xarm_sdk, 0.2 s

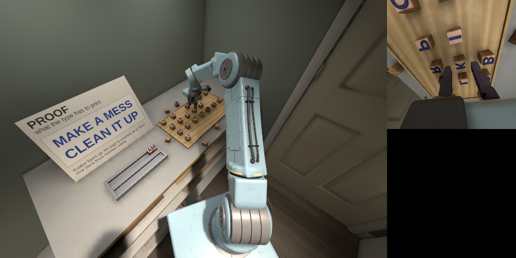R 652 -59 71, -1 0 -100, 87 49 -1, 34. Head -18 49. Camera 14 160 645, 63 -21 -75, -31 -95 0
arm.set_servo_cartesian([651.7, -59.1, 70.5, -179.6, -0.6, 119.1])
arm.set_gripper_position(401)
head.move(-18.3, 48.8)

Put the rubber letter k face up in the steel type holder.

arm.set_servo_cartesian([659.6, -70.1, 69.5, -179.7, -0.4, 119.2])
